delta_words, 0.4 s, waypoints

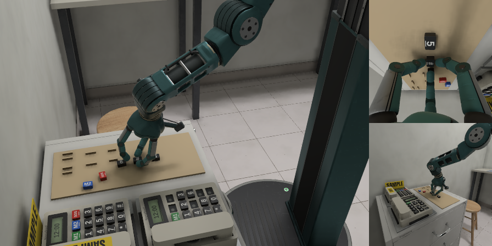R -139 670 775, -33 94 -8, -26 -17 -95, 25, tips 0 -21 152, 18 11 153, -18 10 153. Base. Camera 696, 0 58 81, 100 0 0

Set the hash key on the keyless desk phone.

R right 0 cw 1 close 11t500505500i495497500m505497500
